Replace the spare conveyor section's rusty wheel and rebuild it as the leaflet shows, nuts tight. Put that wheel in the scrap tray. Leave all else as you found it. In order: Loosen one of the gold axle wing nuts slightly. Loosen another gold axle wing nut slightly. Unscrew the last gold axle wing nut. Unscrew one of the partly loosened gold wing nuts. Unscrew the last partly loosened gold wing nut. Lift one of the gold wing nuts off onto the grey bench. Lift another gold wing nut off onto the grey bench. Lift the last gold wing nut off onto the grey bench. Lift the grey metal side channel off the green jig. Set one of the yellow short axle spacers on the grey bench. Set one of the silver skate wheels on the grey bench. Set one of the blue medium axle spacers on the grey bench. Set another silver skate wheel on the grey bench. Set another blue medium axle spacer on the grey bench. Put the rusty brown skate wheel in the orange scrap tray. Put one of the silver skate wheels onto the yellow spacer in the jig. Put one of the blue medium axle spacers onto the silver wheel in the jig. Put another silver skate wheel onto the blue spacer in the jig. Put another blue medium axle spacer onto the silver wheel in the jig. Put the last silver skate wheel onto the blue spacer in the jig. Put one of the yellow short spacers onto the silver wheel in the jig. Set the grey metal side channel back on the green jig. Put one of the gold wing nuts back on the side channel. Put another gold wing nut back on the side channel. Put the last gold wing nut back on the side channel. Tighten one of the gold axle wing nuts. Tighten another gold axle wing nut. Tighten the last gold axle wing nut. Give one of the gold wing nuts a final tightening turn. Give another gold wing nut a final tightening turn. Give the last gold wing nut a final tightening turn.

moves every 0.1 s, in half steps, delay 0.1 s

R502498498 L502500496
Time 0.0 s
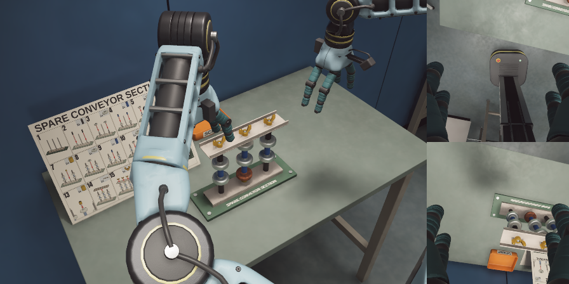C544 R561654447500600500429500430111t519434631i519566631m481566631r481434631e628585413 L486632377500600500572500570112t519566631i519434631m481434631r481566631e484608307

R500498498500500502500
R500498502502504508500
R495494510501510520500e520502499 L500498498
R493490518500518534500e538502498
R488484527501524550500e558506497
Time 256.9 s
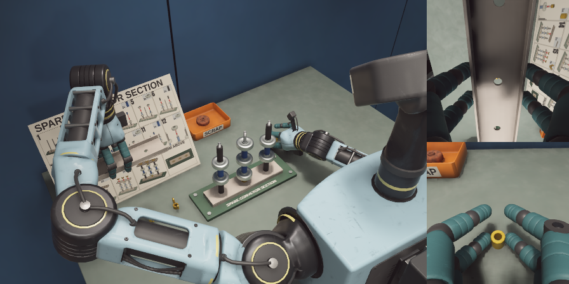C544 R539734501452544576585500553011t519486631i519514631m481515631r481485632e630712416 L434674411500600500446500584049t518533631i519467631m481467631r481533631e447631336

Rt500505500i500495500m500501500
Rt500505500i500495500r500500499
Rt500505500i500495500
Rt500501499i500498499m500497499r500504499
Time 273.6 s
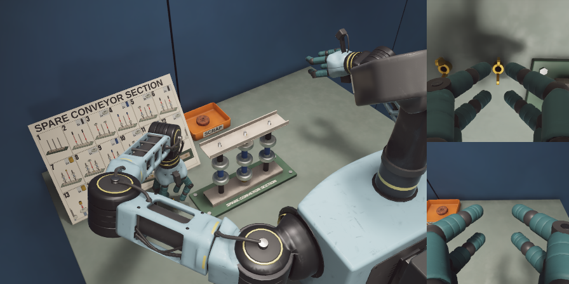C544 R566670505452544576585500553029t519477631i519523631m481524631r481477631e635700431 L462729431501600499585500553014t519515631i519485631m481485631r481515631e449650360

hold
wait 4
L502498500
hold
hold
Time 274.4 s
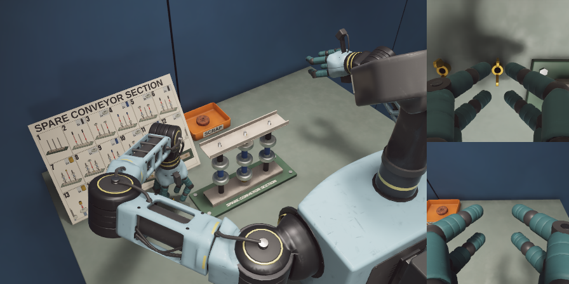C544 R566670505452544576585500553029t519477631i519523631m481524631r481477631e635700431 L462729432500600500585500553014t519515631i519485631m481485631r481515631e449650360

hold
L500514498e504500506
L500528496
L500538498502502500500
L500538496
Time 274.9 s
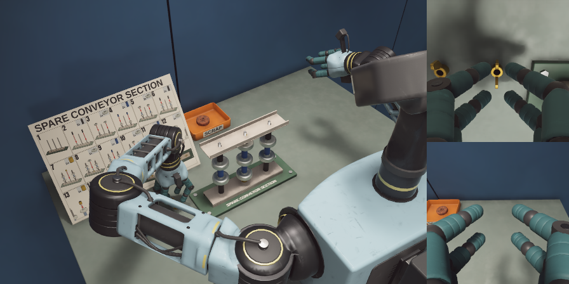C544 R566670505452544576585500553029t519477631i519523631m481524631r481477631e635701431 L462732432500600500585500553014t519515631i519485631m481485631r481515631e450650361

L500526498
hold
L500502498
hold
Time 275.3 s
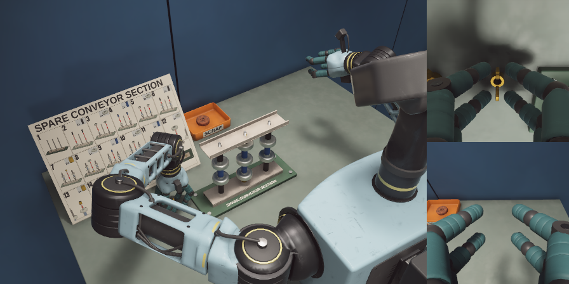C544 R566670505452544576585500553029t519477631i519523631m481524631r481477631e635701431 L462737432500600500585499552014t519515631i519485631m481485631r481515631e450652361

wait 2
Lt500495500i500505500m500505500r500495500
hold
Lt500495500i500505500m500505500r500495500
Lt500495500i500505500m500505500r500495500
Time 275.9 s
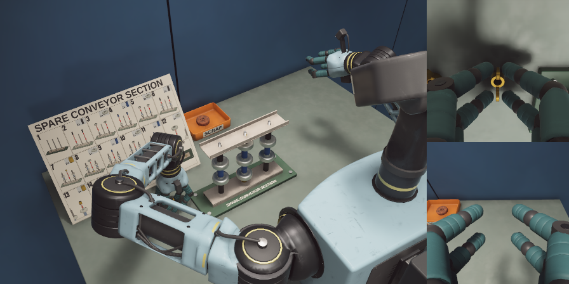C544 R566670505452544576585500553029t519477631i519523631m481524631r481477631e635701431 L462737432500600500585499552006t519511631i519488631m481488631r481512631e450652361

Lt500495500i500505500m500505500r500495500
Lt500495500i500505500m500505500r500495500
Lt500498499i500503499m500503499r500497499
Lt500494497i500509495m500508496r500492496
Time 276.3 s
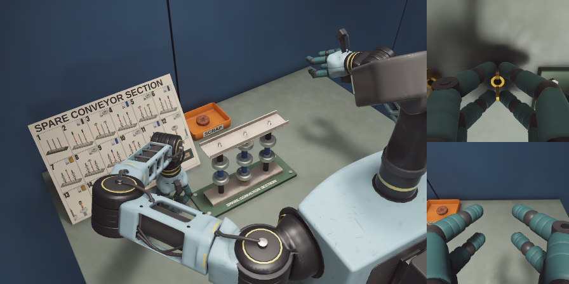C544 R566670505452544576585500553029t519477631i519523631m481524631r481477631e635701431 L462737432500600500585499552001t519508632i519491632m481491632r481509632e450652361

Lt500491495i500515492m500514493r500486493
Lt500489495i500517491m500516492r500484492
L502494498t500490495
L502474498m500515492
L502448498500498500500
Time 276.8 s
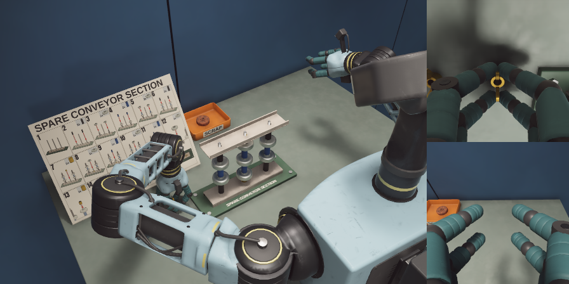C544 R566670505452544576585500553029t519477631i519523631m481524631r481477631e635701431 L462737432500600500585499552000t519507631i519492631m481492631r481507631e450652361

L502416500500488500500
L504392500498476502500
L506376500498462502500
L508368500498452500500
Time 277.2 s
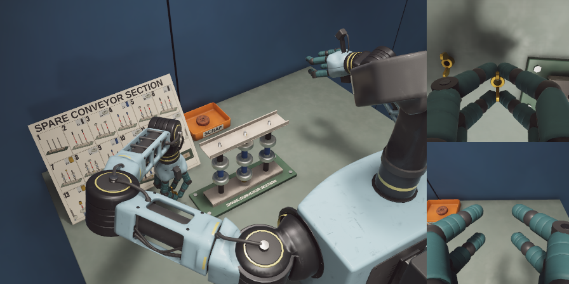C544 R566670505452544576585500553029t519477631i519523631m481524631r481477631e635701431 L462722432500600500580500560000t519507631i519492631m481493631r481507631e449648359

L510366503500446500500e506444494
L510364503500444500500
L510366503498444500500
L514368503498444500500
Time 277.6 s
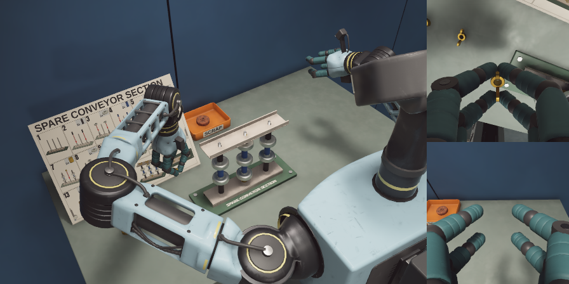C544 R566670505452544576585500553029t519477631i519523631m481524631r481477631e635700431 L463698432500600501557499582000t519507631i519492631m481493631r481507631e450638357

L524376509498444500500
L539392516500444500500
L565422526498446500500
L588450535500448500500e545462553
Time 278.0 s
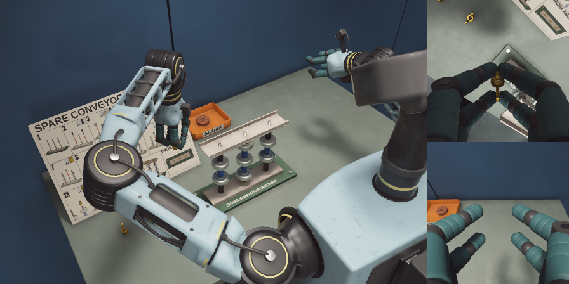C544 R566670505452544576585500553029t519477631i519523631m481524631r481477631e635700431 L468678435500600501527500596000t519507631i519492631m481493631r481507631e453630358

L606476544500452500500
L617490549500454500500
L621498551500456500500
L623502551500456500500
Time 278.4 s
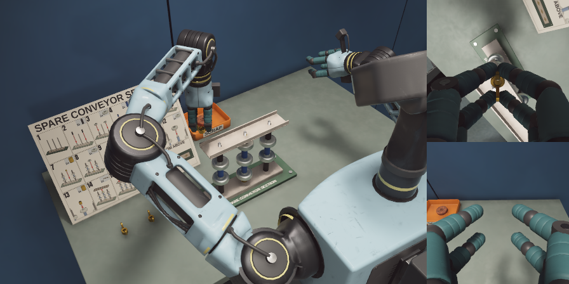C544 R566670505452544576585500553029t519477631i519523631m481524631r481477631e635701431 L484673442499600500501500600000t519507631i519492631m481493631r481507631e461624368

L623504551502456500500
L623504549502456498500
L621502549502456498500
L619502549502458498500
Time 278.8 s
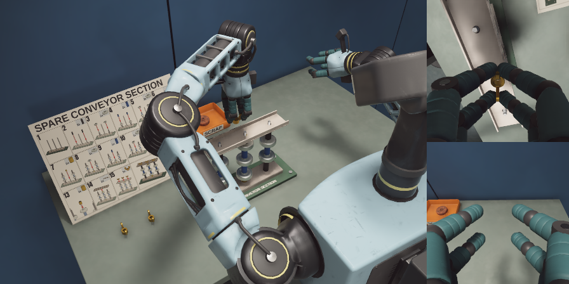C544 R566670505452544576585500553029t519477631i519523631m481524631r481477631e635700431 L505674451499600499474500596000t519507631i519492631m481493631r481507631e475623381

L606504544502462500500
L586508535502466500500
L555522521502478500500
L529534510
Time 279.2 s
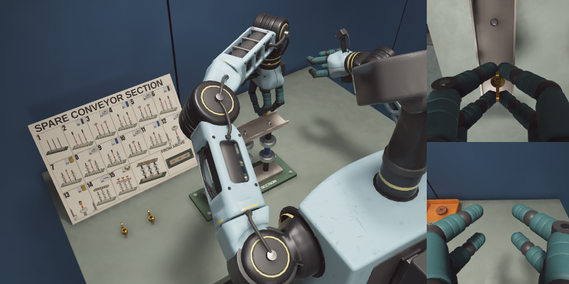C544 R566670505452544576585500553029t519477631i519523631m481524631r481477631e635700431 L526675460499600499449500586000t519507631i519492631m481493631r481507631e491624391

L512528503
L502514500
hold
hold
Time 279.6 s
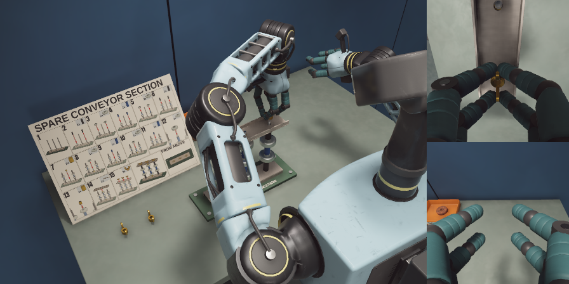C544 R566670505452544576585500553029t519477631i519523631m481524631r481477631e635700431 L529679461499600500447500585000t519507631i519492631m481493631r481507631e494627393

hold
hold
hold
L498500494
L496500494
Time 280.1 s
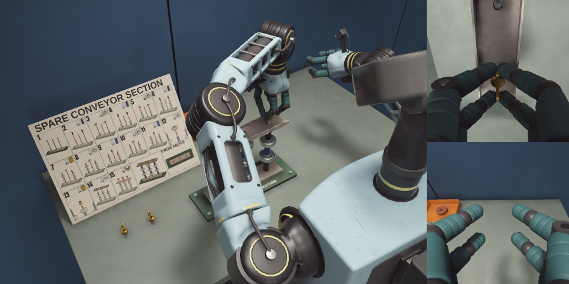C544 R566670505452544576585500553029t519477631i519523631m481524631r481477631e635701431 L529679461499600500447500585000t519507631i519492631m481493631r481507631e494627393

hold
hold
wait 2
L500502496
L500506496
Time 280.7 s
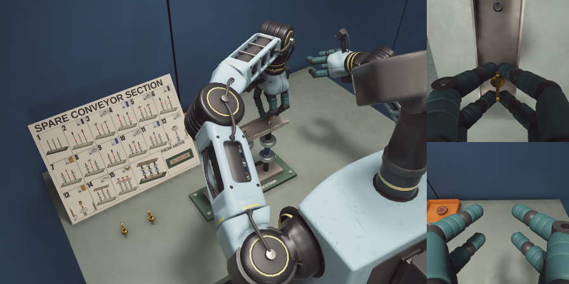C544 R566670505452544576585500553029t519477631i519523631m481524631r481477631e635701431 L528680461499600500447500585000t519507631i519492631m481493631r481507631e494627393

L498510496
L498510498
L498510498
L500510498
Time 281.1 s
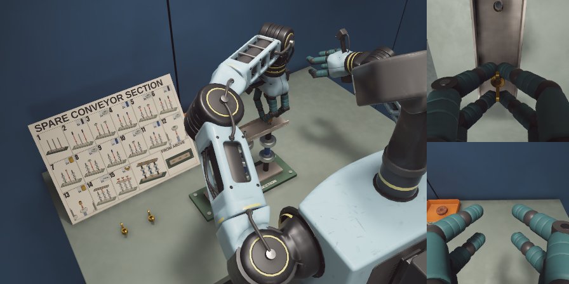C544 R566670505452544576585500553029t519477631i519523631m481524631r481477631e635701431 L529681461499600500447500585000t519507631i519492631m481493631r481507631e493627393

L500510496
L498510496
L498506496
hold
